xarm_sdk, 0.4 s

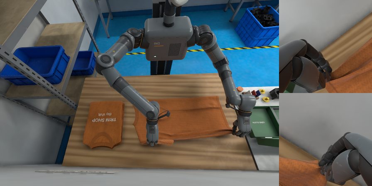R 667 -96 140, 20 -1 -98, 98 -8 20, 0, tips 16 44 121, 24 55 124, 6 57 124, -13 50 121. L 597 423 74, 19 -1 -98, -98 -1 -19, 0, tips 18 -45 120, 24 -58 125, 6 -57 124, -13 -51 121. Base. Camera 782 -119 957, -48 -8 -87, -2 100 -8
right.set_servo_cartesian([666.7, -96.2, 139.6, 168.7, -0.2, 85.6])
right.set_gripper_position(0)
right.move_thumb(15.9, 43.9, 121.1)
right.move_index(24.2, 55.3, 124.4)
right.move_middle(5.6, 56.6, 123.9)
right.move_ring(-12.9, 50.3, 121.0)
left.set_servo_cartesian([597.2, 423.3, 74.2, -169.3, -0.6, -89.7])
left.set_gripper_position(0)
left.move_thumb(17.5, -44.8, 120.3)
left.move_index(24.5, -58.0, 124.9)
left.move_middle(5.6, -57.1, 124.2)
left.move_ring(-12.9, -50.8, 121.2)
base.move(0.0, 0.0, 0.0)

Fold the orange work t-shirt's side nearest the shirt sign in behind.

right.set_servo_cartesian([629.6, -96.9, 150.2, 166.8, 0.0, 86.2])
right.move_thumb(22.1, 75.8, 102.3)
right.move_index(22.2, 33.1, 112.9)
right.move_middle(5.6, 45.8, 118.6)
right.move_ring(-12.9, 50.2, 121.1)
left.set_servo_cartesian([583.0, 423.5, 79.0, -167.2, -0.4, -89.7])
left.move_thumb(22.2, -74.0, 102.9)
left.move_index(22.6, -32.9, 112.8)
left.move_middle(5.6, -45.5, 118.5)
left.move_ring(-13.0, -50.7, 121.2)
base.move(-0.1, 0.0, 0.0)
